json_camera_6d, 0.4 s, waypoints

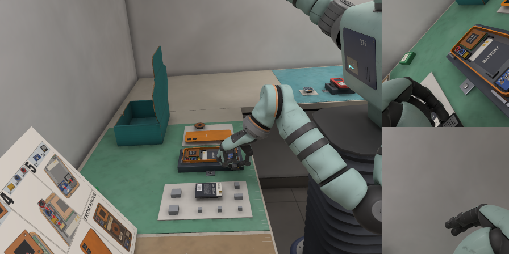R 85 -357 815, -39 82 -43, -91 -26 32, 81, tips 13 -10 103, 18 89 104, 3 90 105. L 110 103 789, 10 89 44, 99 -7 -9, 8, tips 15 -24 91, 15 -52 92, 5 -37 56. Camera 480, -8 -90 -42
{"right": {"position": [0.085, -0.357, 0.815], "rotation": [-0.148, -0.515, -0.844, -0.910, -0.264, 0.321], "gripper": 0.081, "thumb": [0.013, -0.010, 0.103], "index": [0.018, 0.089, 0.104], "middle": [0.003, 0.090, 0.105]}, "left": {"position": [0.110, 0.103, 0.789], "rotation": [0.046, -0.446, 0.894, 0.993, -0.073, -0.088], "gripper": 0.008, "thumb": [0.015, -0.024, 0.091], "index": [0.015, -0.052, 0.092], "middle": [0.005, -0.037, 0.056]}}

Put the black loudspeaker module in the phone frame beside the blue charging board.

{"right": {"position": [0.084, -0.357, 0.817], "rotation": [-0.147, -0.516, -0.844, -0.910, -0.264, 0.320], "gripper": 0.081, "thumb": [0.013, -0.010, 0.103], "index": [0.018, 0.089, 0.104], "middle": [0.003, 0.090, 0.105]}, "left": {"position": [0.110, 0.066, 0.861], "rotation": [0.040, -0.480, 0.876, 0.986, -0.121, -0.112], "gripper": 0.000, "thumb": [0.015, -0.028, 0.089], "index": [0.016, -0.047, 0.091], "middle": [0.005, -0.037, 0.055]}}
